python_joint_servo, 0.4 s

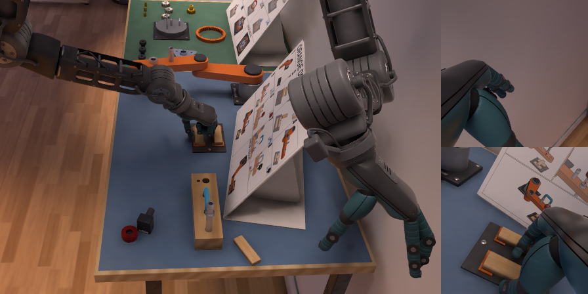R joints -9 26 -91 98 -1 -35 2, -82 67 779, -17 0 -99, 1 100 0, 21, tips 15 22 124, 15 73 125, 6 43 72, -10 40 65. L joints 30 19 -28 105 -9 -109 91, 586 240 1116, 26 -9 -96, -37 -93 -1, 96, tips 15 12 123, 21 -106 124, 4 -106 125, -13 -107 122. Torso joints 529. Camera 957 -28 1628, -75 11 -65, 9 99 7
right.servo_j([-0.150, 0.455, -1.593, 1.717, -0.015, -0.613, 0.043])
right.gripper.move(0.021)
right.move_thumb(0.015, 0.022, 0.124)
right.move_index(0.015, 0.073, 0.125)
right.move_middle(0.006, 0.043, 0.072)
right.move_ring(-0.010, 0.040, 0.065)
left.servo_j([0.516, 0.337, -0.494, 1.827, -0.158, -1.904, 1.596])
left.gripper.move(0.096)
left.move_thumb(0.015, 0.012, 0.123)
left.move_index(0.021, -0.106, 0.124)
left.move_middle(0.004, -0.106, 0.125)
left.move_ring(-0.013, -0.107, 0.122)
torso.move(0.529)

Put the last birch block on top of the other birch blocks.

right.servo_j([-0.048, 0.521, -1.614, 1.879, 0.091, -0.704, -0.026])
right.gripper.move(0.020)
right.move_index(0.015, 0.072, 0.125)
right.move_middle(0.006, 0.043, 0.074)
right.move_ring(-0.010, 0.040, 0.066)
left.servo_j([0.517, 0.336, -0.494, 1.826, -0.158, -1.904, 1.596])
